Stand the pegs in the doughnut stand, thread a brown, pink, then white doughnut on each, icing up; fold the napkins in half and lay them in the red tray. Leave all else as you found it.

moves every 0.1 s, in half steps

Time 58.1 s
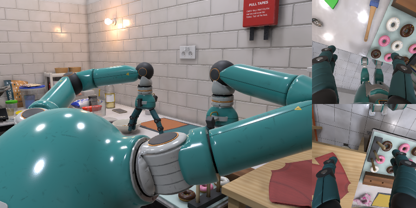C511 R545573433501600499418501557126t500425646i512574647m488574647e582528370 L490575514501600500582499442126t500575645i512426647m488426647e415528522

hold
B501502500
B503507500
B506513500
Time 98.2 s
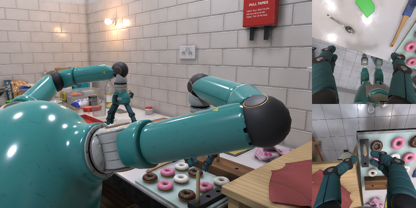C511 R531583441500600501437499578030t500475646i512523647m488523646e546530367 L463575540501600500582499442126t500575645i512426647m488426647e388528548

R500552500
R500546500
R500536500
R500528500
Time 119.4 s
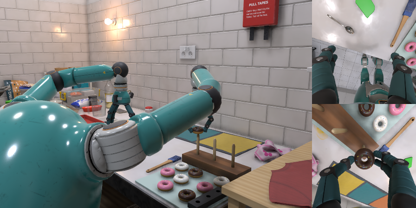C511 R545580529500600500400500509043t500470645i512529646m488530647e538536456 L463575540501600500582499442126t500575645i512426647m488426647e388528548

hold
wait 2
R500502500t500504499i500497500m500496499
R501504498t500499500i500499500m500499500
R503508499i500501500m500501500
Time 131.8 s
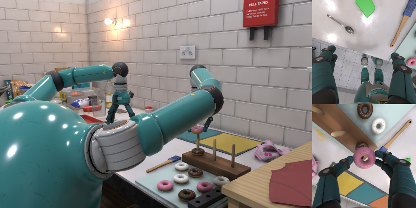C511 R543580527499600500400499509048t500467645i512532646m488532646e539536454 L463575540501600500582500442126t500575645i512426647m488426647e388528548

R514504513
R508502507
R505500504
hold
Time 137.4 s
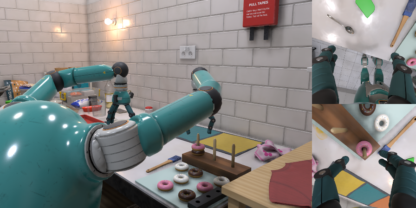C511 R545581529500600500400500509072t500455645i512544646m488544646e538537456 L463575540501600500582499442126t500575645i512426647m488426647e388528548

R482472485t500499500e508484484
R470488471e522488467
R461500459e529494457
R453508457e529502457
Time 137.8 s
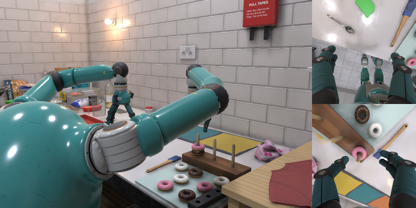C511 R540579524500600500400500509073t500454645i512545646m488545646e542534450 L463575540501600500582499442126t500575645i512426647m488426647e388529548

R455528459500504500500
R460550463499508502500
R465560467499510502500
R466566470497510501500
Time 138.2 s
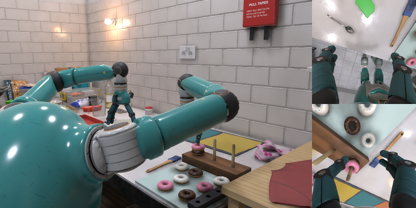C511 R530590515500600501401500515073t500454645i512545646m488545646e547538443 L463575540501600500582499442126t500575645i512426647m488426647e388529548

R470566475499510502500
R479564482499508502500
R487562487
R494558492e506522494
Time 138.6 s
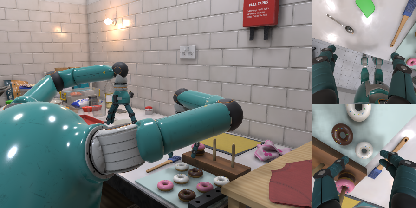C511 R526603511500600500402500519073t500454645i512545646m488545646e550544440 L463575540501600500582499442126t500575645i512426647m488426647e388529548

R497550497e503516499 Le500496500
R500540500
R499532502
R500530500
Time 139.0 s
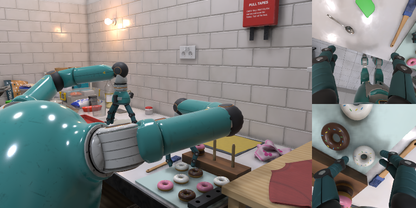C511 R526612511500600500402500519073t500454645i512545646m488545646e550548440 L463575540501600500582499442126t500575645i512426647m488426647e388528548

R500516500
R500510500
hold
R500502500
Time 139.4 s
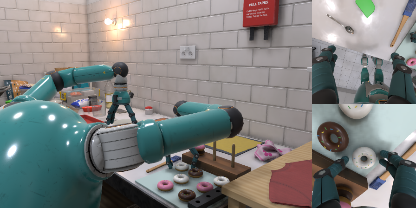C511 R526614511500600500402500519073t500454645i512545646m488545646e550549441 L463575540501600500582499442126t500575645i512426647m488426647e388528548

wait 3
Rt500509500i500491500m500491500
Rt500512500i500487500m500487500
Rt500511500m500488500
Rt500503500i500497500m500498500
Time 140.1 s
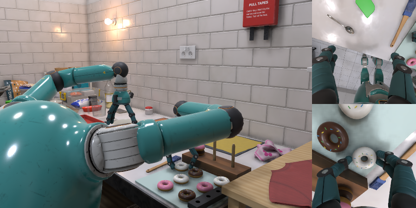C511 R526614511500600500402500519053t500464646i512535646m488535646e550549440 L463575540501600500582499442126t500575645i512426647m488426647e388528548

Ri500498500m500498500
Rt500502499
Rt500504499i500498500m500497500
Ri500498500
hold
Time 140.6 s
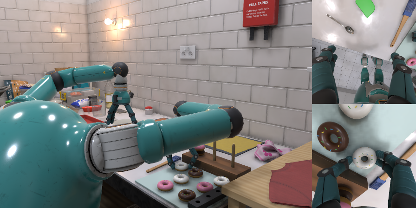C511 R526614511500600500402500519051t500465645i512534646m488534646e550549440 L463575540501600500582499442126t500575645i512426647m488426647e388528548

Rt500503500i500497500m500497500
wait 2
R500496500
R500490500
R500482500
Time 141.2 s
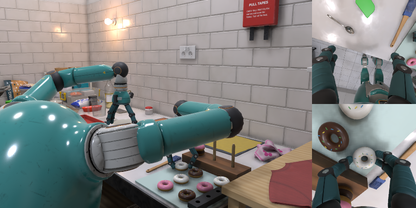C511 R526613511500600500402500519050t500466645i512533646m488533647e550549440 L463575540501600500582499442126t500575645i512426647m488426647e388528548

R500474500
R500464500
R500456500
R501448503
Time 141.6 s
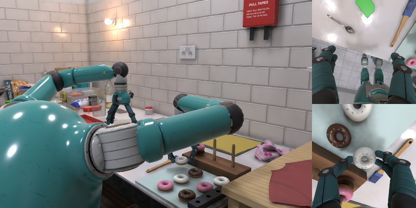C511 R526606511500600500402500519050t500466645i512533646m488533647e550546440 L463575540501600500582499442126t500575645i512426647m488426647e388528548

R507442504
R511434510500496500500e492466506 Le500500500
R518428517500492500500e488462511
R523426520500490500500
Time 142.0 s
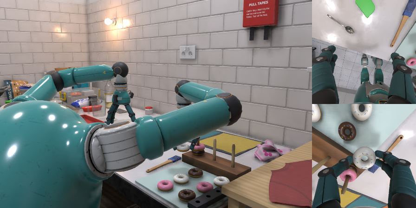C511 R528592513500600500401500516049t500466645i512533646m488533647e549539441 L463575540501600500582499442126t500575645i512426647m488426647e388528548

R526428523501488498500
R529442527501490498500
R533460532500494500500
R537482536500496500500
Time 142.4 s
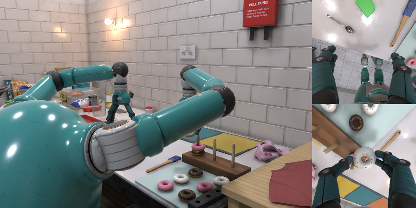C511 R533580518500600500400500510049t500466645i512533646m488533647e545535446 L463575540501600500582500442126t500575645i512426647m488426647e388528548

R538496536
R537504534
R532508530
R526508523
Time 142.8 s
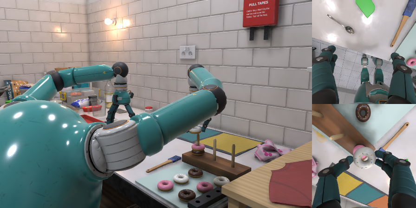C511 R542579526499600500400499508049t500466645i512533646m488533647e540535453 L463575540501600500582500442126t500575645i512426647m488426647e388528548

R521506520
R514504513t500503500i500497500m500497500
R508502507
R505500504
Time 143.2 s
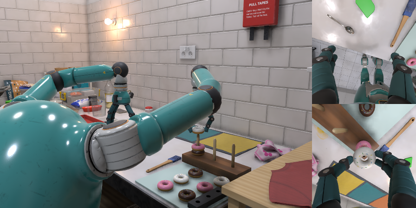C511 R545580529500600500400500508049t500466646i512532647m488532647e538536456 L463575540501600500582499442126t500575645i512426647m488426647e388528548

Rt500504499m500497499
R500500500
hold
hold
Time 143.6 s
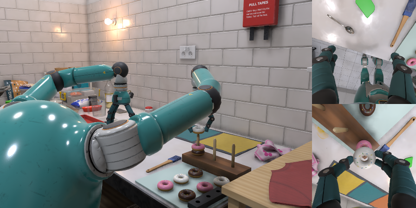C511 R545580529500600500400500508048t500467645i512532647m488532646e538536456 L463575540501600500582499442126t500575645i512426647m488426647e388528548

R500502500
R500506500
R500510500
R500512500
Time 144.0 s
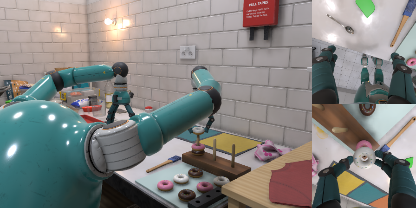C511 R545581529500600500400500508048t500467645i512532647m488532646e538537456 L463575540501600500582499442126t500575645i512426647m488426647e388528548

R500516500
R500520500
R500522500e503504497
R500524500
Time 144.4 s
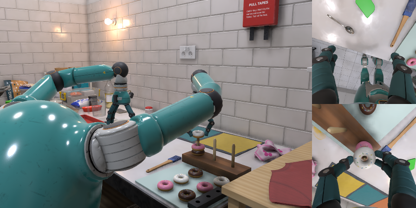C511 R545585529500600500400500508048t500467645i512532647m488532646e539538456 L463575540501600500582499442126t500575645i512426647m488426647e388528548

R500524500
R500526500
R500524500
R500522500
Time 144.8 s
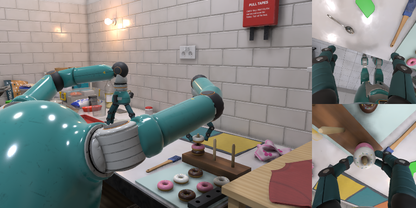C511 R545591529500600500400500508047t500467645i512532647m488532646e540541455 L463575540501600500582499442126t500575645i512426647m488426647e388528548

R500516500
R500512500
R500510500
R500508500
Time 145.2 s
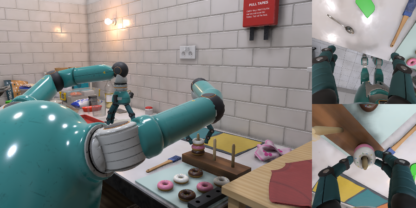C511 R545594529500600500400500508047t500467645i512532647m488532646e540542455 L463575540501600500582499442126t500575645i512426647m488426647e388528548

hold
R500502500
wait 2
Rt500501500i500499500m500499500
Rt500499500i500499500m500500501
Rt500498500i500502500m500502500
R500502500t500497500i500503500m500503500
Rt500496500i500505500m500504500
